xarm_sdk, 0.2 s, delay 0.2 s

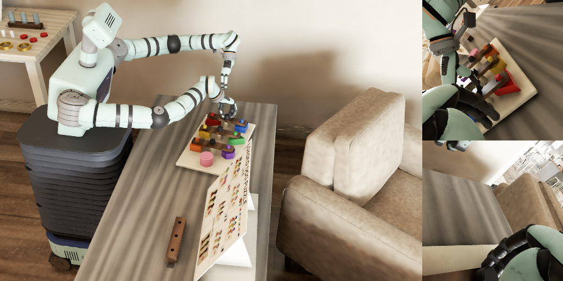R 626 151 74, 0 -3 -100, 87 49 -2, 15, tips 13 25 104, 18 52 105, 2 53 105. L 593 320 125, 0 0 -100, -1 100 0, 42, tips 12 -12 104, 18 -66 105, 3 -67 106. Base. Camera 814 -1521 1260, -12 78 -62, 99 16 1
right.set_servo_cartesian([626.5, 150.6, 74.4, -179.0, 1.6, 119.5])
right.set_gripper_position(156)
right.move_thumb(12.6, 25.1, 104.4)
right.move_index(17.6, 52.1, 104.6)
right.move_middle(1.6, 52.8, 105.4)
left.set_servo_cartesian([593.1, 320.3, 125.3, -179.8, 0.1, -179.4])
left.set_gripper_position(447)
left.move_thumb(12.3, -11.5, 104.5)
left.move_index(18.0, -66.3, 105.4)
left.move_middle(3.3, -66.6, 105.8)
base.move(0.0, 0.0, 0.0)

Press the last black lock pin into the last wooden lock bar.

right.set_servo_cartesian([627.4, 149.9, 75.6, -178.9, 1.6, 119.4])
right.set_gripper_position(25)
right.move_thumb(12.7, 24.0, 104.5)
right.move_index(17.5, 53.3, 104.8)
right.move_middle(1.8, 53.9, 105.5)
left.set_servo_cartesian([593.6, 320.5, 125.2, -179.9, 0.1, -179.4])
left.set_gripper_position(451)
left.move_thumb(12.4, -11.0, 104.5)
left.move_index(18.0, -66.5, 105.4)
left.move_middle(3.2, -66.5, 105.8)
base.move(0.0, 0.1, 0.0)
